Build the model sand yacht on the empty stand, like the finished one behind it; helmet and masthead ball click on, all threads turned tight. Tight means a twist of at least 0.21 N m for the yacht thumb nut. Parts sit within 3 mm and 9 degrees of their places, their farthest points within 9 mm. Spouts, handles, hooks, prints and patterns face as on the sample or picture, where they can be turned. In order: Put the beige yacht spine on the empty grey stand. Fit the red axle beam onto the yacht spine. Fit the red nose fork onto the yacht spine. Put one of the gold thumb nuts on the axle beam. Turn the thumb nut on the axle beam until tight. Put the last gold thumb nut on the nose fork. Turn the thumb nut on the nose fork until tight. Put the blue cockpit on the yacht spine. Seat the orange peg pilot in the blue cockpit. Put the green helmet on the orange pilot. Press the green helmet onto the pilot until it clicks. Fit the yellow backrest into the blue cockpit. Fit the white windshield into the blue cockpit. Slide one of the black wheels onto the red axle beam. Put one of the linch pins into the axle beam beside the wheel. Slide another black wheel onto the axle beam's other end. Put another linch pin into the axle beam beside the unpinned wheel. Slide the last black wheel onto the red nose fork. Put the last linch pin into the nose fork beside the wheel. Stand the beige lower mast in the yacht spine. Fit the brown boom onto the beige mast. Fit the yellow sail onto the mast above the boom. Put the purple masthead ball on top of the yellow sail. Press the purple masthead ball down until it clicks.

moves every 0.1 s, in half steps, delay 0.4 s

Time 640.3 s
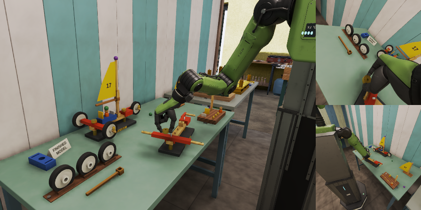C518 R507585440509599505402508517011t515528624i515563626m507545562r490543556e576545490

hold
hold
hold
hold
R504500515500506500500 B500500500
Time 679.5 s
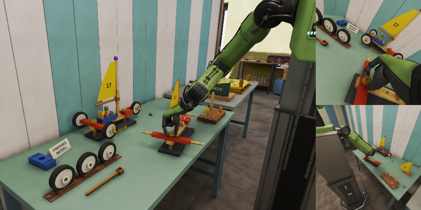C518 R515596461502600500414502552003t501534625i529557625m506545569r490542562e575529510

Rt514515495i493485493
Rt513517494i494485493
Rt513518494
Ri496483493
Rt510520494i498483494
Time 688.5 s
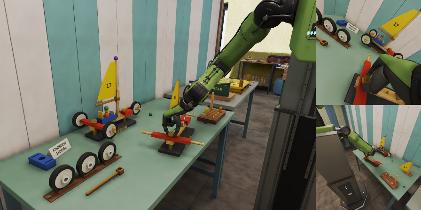C518 R515596461502600500414502552015t516525625i515565625m506545569r490542562e575529510

Rt500511499i501490498
Rt510515498i494485496
Rt514517497i491483494
Rt516511499i493487496
Ri493487495
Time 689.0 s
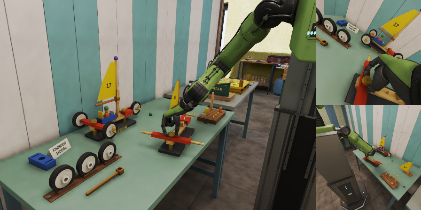C518 R515596461502600499414502552012t501527625i529563625m506545569r490542562e575529510

Rt515512497i493487494
Rt514514496
Rt514515495i493486493
Rt514517494
Ri494484493
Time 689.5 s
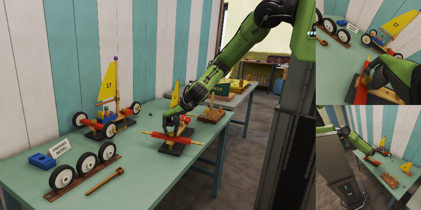C518 R515596461501600500414501552004t504532625i528558625m506545569r490542562e575529510

Rt512519494
Ri498483494
Rt502500499i498502500
Rt500497499i499505500
Rt499497499i500505500
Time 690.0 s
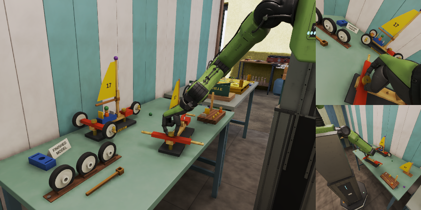C518 R515596462502600500414502552010t510528625i521561625m506545569r490542562e575529510

Rt495498500i504503500
Rt489501500i510499500
Rt486505500i514495500
Rt487508500i512493500
Rt496510500i505492499
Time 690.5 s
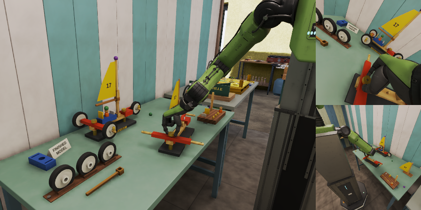C518 R515596461502600499414502552016t515524625i515566625m506545569r490542562e575529510

Rt506514499i496487497
Rt513517498i491483495
Rt516511499
Ri493487495
Rt516512498
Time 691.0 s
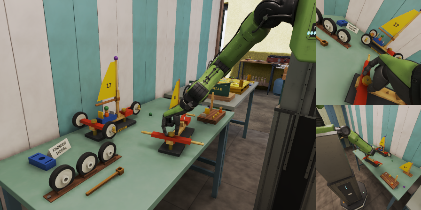C518 R515596461502600500414502552007t499530625i531560625m506545569r490542562e575529510

Rt515513497i494486494
Rt515515496i494486493
Rt514516495i493485493
Rt514517494
Rt513519494i496483493
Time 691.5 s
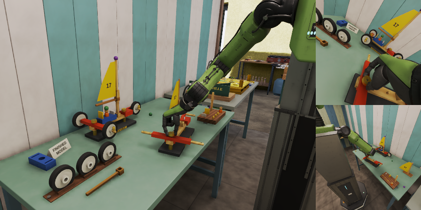C518 R515596461501600499414502552006t504531626i527559626m506545569r490542562e575529510

hold
Rt504501499i497501499
Rt502498499i498503500
Rt501497499i498505500
Rt499498500i502503500
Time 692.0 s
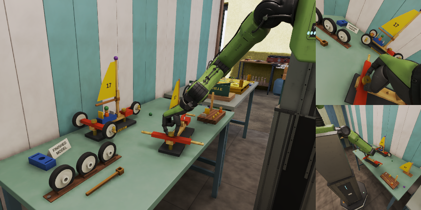C518 R515596461502600500414502552012t511527625i518562626m506545569r490542562e575529510

Rt493500500i508501500
Rt487504500i513496500
Rt485507500i513493500
Rt491508500i507492499
Rt502512500i499489498
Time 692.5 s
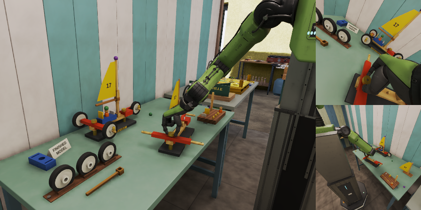C518 R515596461502600500414502552017t515524625i516567625m506545569r490542562e575529510

Rt511516498i493485495
Rt514517497i491483494
Rt516511498i493487495
Ri493487495
Rt515512497
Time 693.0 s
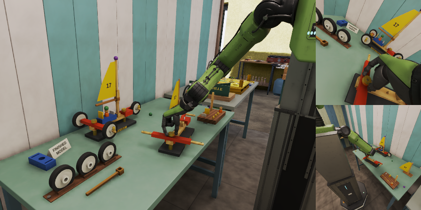C518 R515596461502600500414502552004t500532625i530558625m506545569r490542562e575529510

Rt515514496i493486493
Rt515516495
Rt515517495i494485493
Rt513519494
Rt512520494i496483494
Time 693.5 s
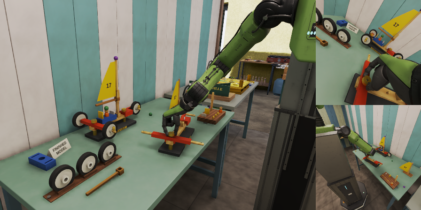C518 R515596461501600500414502552006t504531625i527559625m506545569r490542562e575529510

hold
Rt504517495i500486495
Rt501506498i501496498
Rt500497499i500504499
Ri500504500
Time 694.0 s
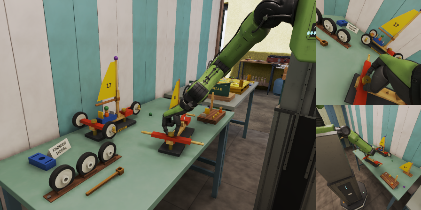C518 R515596462502600500414502552012t512527625i518563625m506545569r490542562e575529510

Rt501498500
hold
hold
hold
Rt500501500i500501500m500500502r500500501
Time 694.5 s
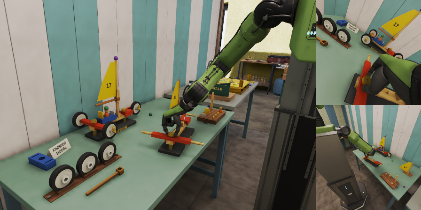C518 R515596461502600500414502552017t514524625i515566625m506545569r490542562e575529510

Ri500502500m500499504r500499504
hold
Rt500507499i500496500m500499503
Ri500496500
Rt500502500i500496500
hold
Rt501507499i501495499r500500499
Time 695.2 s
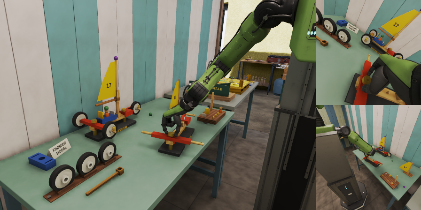C518 R515596461502600500414502552018t515524625i515569625m506544572r490541565e575529510

Rt501514497i501489497m500500497r500500497
Rt502520494i502484495
Rm500500497r500500497
Rt501519494i502484495m500500497r500500497
Rm500500497
Rm500500497r500500497
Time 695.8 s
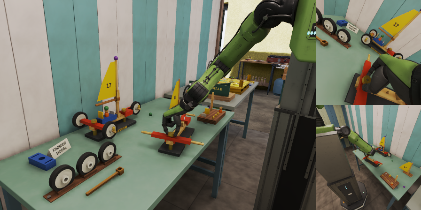C518 R515596461502600500414502552013t515527625i515565625m507543572r490541564e575529510

Rm500500497
Rm500500497r500501497
hold
Rm500500497r500501498
hold
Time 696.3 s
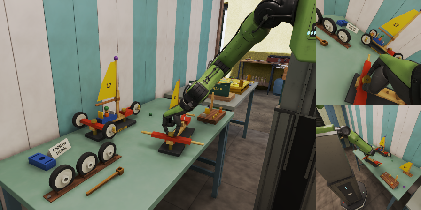C518 R515596461502600500414502552012t515527624i515564625m507543568r490541560e575529510

Rm500501498r500501498
hold
hold
hold
hold
hold
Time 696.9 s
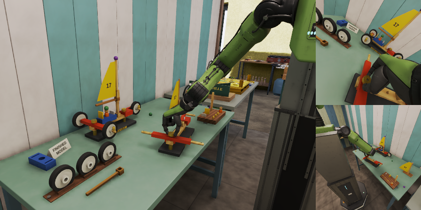C518 R515596461502600500414502552012t515527624i515564625m507544563r490542556e575529510

hold
Rt501513497i502488497m500500501r500500501
Rt500498500i500502500m500500502r500499502
Rt499495500i501505500m500500503
Rt494497500i506504500r500499502
Rt488501500i512499500m500500502r500500502
Rt484506500i514494500m500500502r500500502
Rt488509500i510492500r500500502
Rt498511500i503491499m500500502
Rt508514499i495486497
Rt514517497i491483494r500500501
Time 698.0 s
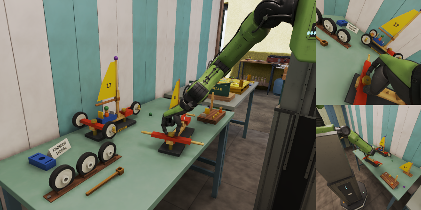C518 R515596461502600500414502552018t509523625i522568625m507544566r490542558e575529510

Rt516511499i493487495
Rt515510499i493488495m500500501
Rt515511498
Rt514513497i492487494
Rt514514495
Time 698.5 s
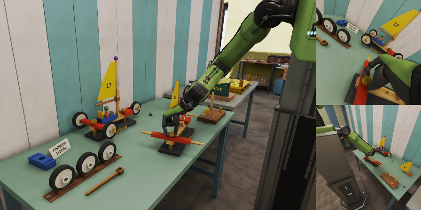C518 R515596461502600499414502552002t500534625i529558625m507544568r490542560e575529510

Ri493485493
Rt512517494i495485493
Rt511518494r500500501
Ri499484494
Rt502499499i498502500
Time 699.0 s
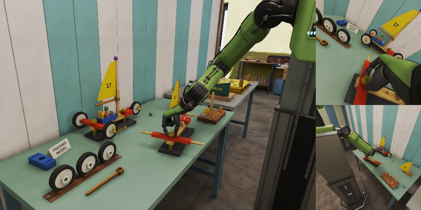C518 R515596462502600500414502552008t507530625i524561626m507544569r490542561e575529510

Rt500496499i498505500
Rt500495499i500506500
Rt496497500i503504500
Rt490500500i509500500
Rt486505500i514495500
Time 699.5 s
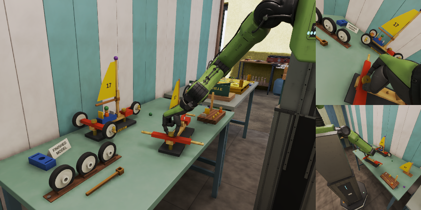C518 R515596462502600500414502552011t515527625i516563625m507544569r490542562e575529510

Rt486508500i513493500
Rt494509500i507492499
Rt504513500i498488498
Rt512517499i492484496
Rt513516498i491484495
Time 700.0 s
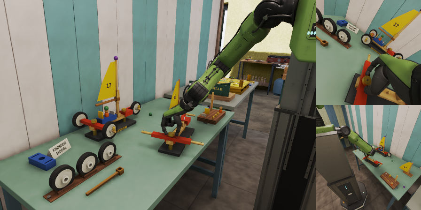C518 R515596461502600499414502552017t505524624i524567625m507544569r490542562e575529510

Rt515510499i493488496
Rt515510498i493488495
Rt515511497i493488494
Rt514513496
Rt514515495i494487493
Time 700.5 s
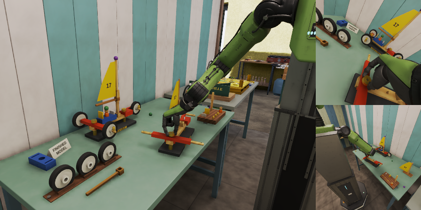C518 R515596461502600499414502552001t501534625i529557625m507544569r490542562e575529510

Ri494486494
Rt513517494
Ri497484494
Ri499484494
Rt502498500i497504500
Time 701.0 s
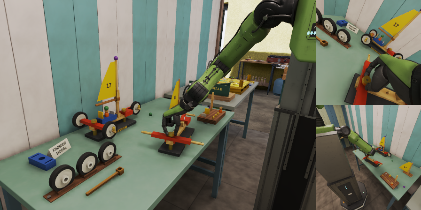C518 R515596461501600500414502552008t507529625i524560625m507544569r490542562e575529510

Rt500495499i498507500
Rt498496499i501506500
Rt493498500i507503500
Rt487503500i513497500
Rt485507500i514493500
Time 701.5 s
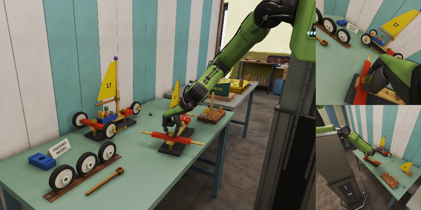C518 R515596462502600500414502552012t515526625i516563625m507544569r490542562e575529510

Rt490509500i510492500
Rt500511500i501490499
Rt509515499i493486496
Rt514517498i491483494
Rt515510499i493488496
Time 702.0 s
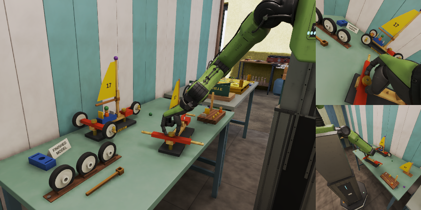C518 R515596461502600500414502552014t502525624i528565625m507544569r490542562e575529510

Ri494488495
Rt514511498i493488495
Rt514512497i493487494
Rt515514496
Rt515515495i494486494
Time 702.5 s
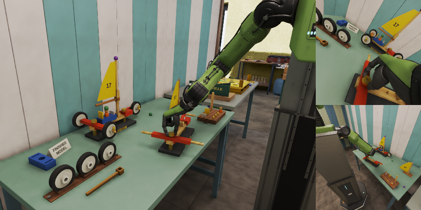C518 R515596461502600500414502552002t502534625i529557625m507544569r490542562e575529510

Rt514517494i494485493
Rt513518494
Rt512519494i498484494
Rt504499499i498503500
Rt502496499i499506500
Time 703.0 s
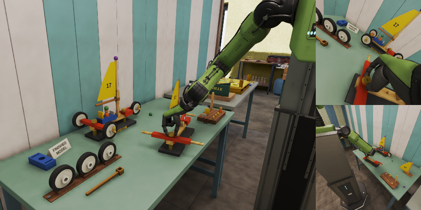C518 R515596461502600500414502552008t507529625i523561625m507544569r490542562e575529510

Rt501496500i500506500
Rt495498500i504503500
Rt489501500i510499500
Rt485506500i514495500
Rt487508500i513493500
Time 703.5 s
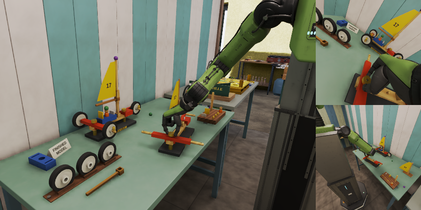C518 R515596461502600500414502551015t514525624i515565625m507544569r490542562e575529510

Rt496510500i505491499
Rt506513499i496487497
Rt513517498i491483495
Rt515511499i492487496
Rt515510499
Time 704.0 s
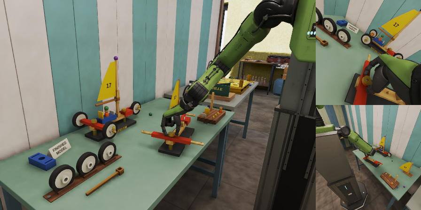C518 R515596461502600500414502552012t499527625i530564625m507544569r490542562e575529510

Rt515510498
Rt515512497i494487494
Rt515513496i493487493
Rt515514495
Rt515516495i494486494
